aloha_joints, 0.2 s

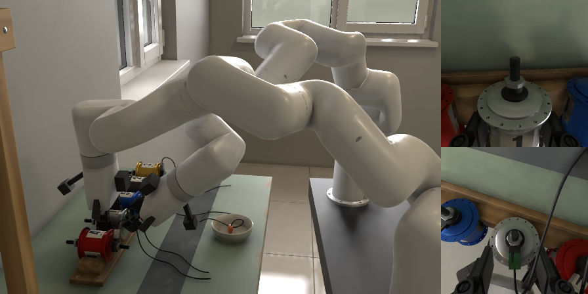R joints 62 37 -19 97 -58 43 -94, 598 56 85, 73 -27 -63, 6 94 -34, 51. L joints 32 49 -14 67 19 67 11, 663 41 64, -6 -10 -99, -6 -99 10, 57. Camera 325 1008 611, 8 -93 -35, -100 -9 0
[0.560, 0.850, -0.247, 1.165, 0.325, 1.176, 0.200, 0.64, 1.083, 0.641, -0.332, 1.693, -1.017, 0.751, -1.642, 0.57]

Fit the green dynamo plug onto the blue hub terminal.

[0.560, 0.850, -0.247, 1.166, 0.326, 1.176, 0.200, 0.53, 1.083, 0.641, -0.332, 1.693, -1.017, 0.751, -1.642, 0.13]
